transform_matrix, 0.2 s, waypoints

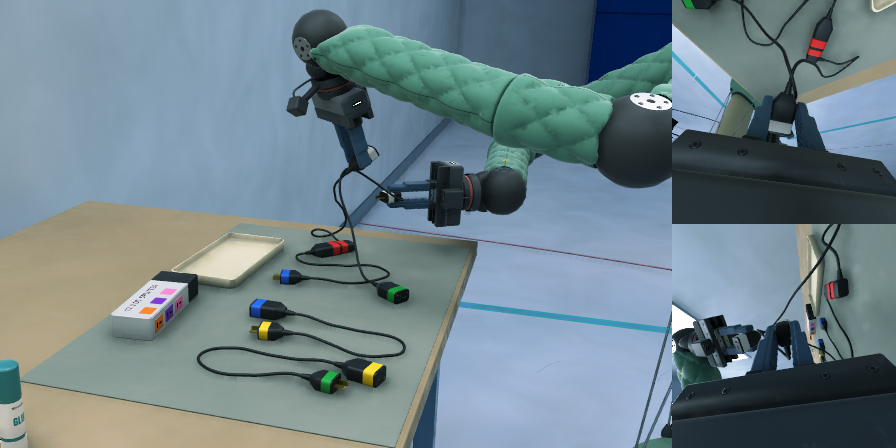R 709 461 104, 83 55 0, 0 0 -100, 17. L 754 541 185, -23 -27 -94, 75 -66 0, 29. Camera 370 1745 458, 31 -90 -29, -94 -34 2
right matrix: 0.553 0.000 0.833 0.709 -0.833 0.002 0.553 0.461 -0.001 -1.000 0.001 0.104; gripper: 0.017
left matrix: 0.620 0.749 -0.232 0.754 0.700 -0.662 -0.266 0.541 -0.353 0.003 -0.935 0.185; gripper: 0.029

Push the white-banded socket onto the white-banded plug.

right matrix: 0.554 -0.001 0.833 0.698 -0.833 0.001 0.554 0.470 -0.001 -1.000 0.000 0.104; gripper: 0.000
left matrix: 0.620 0.750 -0.232 0.755 0.701 -0.662 -0.265 0.541 -0.352 0.001 -0.936 0.185; gripper: 0.000
